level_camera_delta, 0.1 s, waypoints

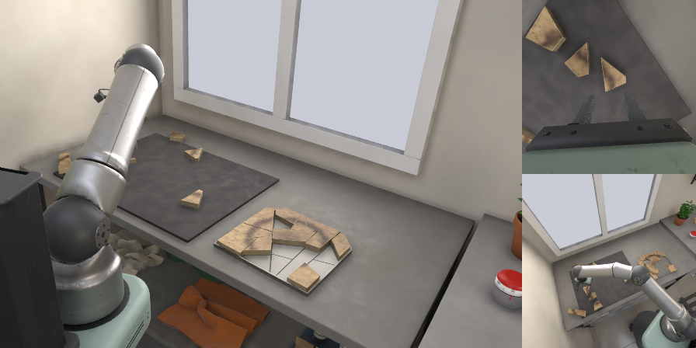R -363 602 1327, 0 100 -1, -33 1 94, 52. Base. Camera 685, 3 46 89, 100 -6 0

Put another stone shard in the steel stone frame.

R488515512501499500500 B500500500
